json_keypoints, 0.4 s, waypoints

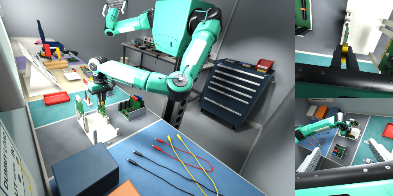R 446 -125 533, 45 62 -64, 67 -71 -23, 110. L 593 121 102, 0 0 -100, 98 20 0, 11. Camera 732 740 505, -50 -71 -49, -85 51 13
{"right": {"points": [392.0, -200.0, 610.5, 402.3, -79.0, 548.2, 488.8, -171.4, 518.7]}, "left": {"points": [593.2, 121.4, 222.3, 607.9, 124.4, 102.3, 577.5, 118.3, 102.4]}}

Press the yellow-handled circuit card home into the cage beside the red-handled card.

{"right": {"points": [391.8, -199.9, 610.5, 402.2, -79.0, 548.2, 488.7, -171.4, 518.8]}, "left": {"points": [588.7, 121.9, 259.6, 600.3, 122.9, 139.8, 580.5, 120.6, 139.5]}}
